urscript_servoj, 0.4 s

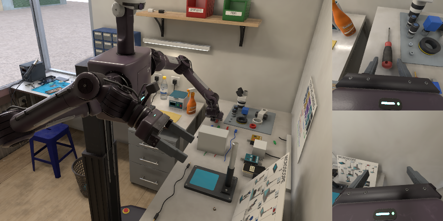R joints 102 128 -62 140 -57 3 -79, 399 -439 527, 90 -6 -42, 2 -98 20, 110. L joints 52 66 -95 70 -42 -52 -7, 422 648 38, 11 76 -64, 99 -14 0, 54. Torso joints 828. Base. Camera 485 -969 904, -22 86 -46, 96 27 3
servoj([1.7818, 2.2384, -1.0902, 2.4453, -1.0010, 0.0453, -1.3828]) # right
rq_move(0) # right
servoj([0.9023, 1.1520, -1.6521, 1.2232, -0.7335, -0.9004, -0.1154]) # left
rq_move(130) # left
set_torso([0.828])
set_base([0.000, 0.000, 0.0000])

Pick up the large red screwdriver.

servoj([0.8790, 1.1115, -1.6734, 1.1393, -0.6639, -0.8597, -0.1497]) # left
set_base([0.000, 0.000, -0.0002])
